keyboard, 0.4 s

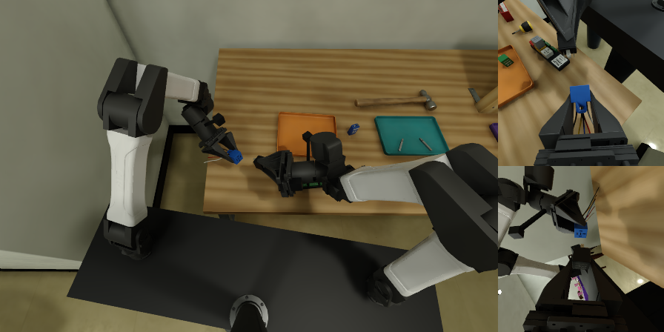R 39 583 307, -94 34 8, 30 90 -31, 27. L -45 621 352, 58 64 -50, -62 -6 -78, 29. Camera 726, 0 89 46, 100 0 0

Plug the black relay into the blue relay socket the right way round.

R> a9 r3 s7 i2 q2 j1 x5 L> x5
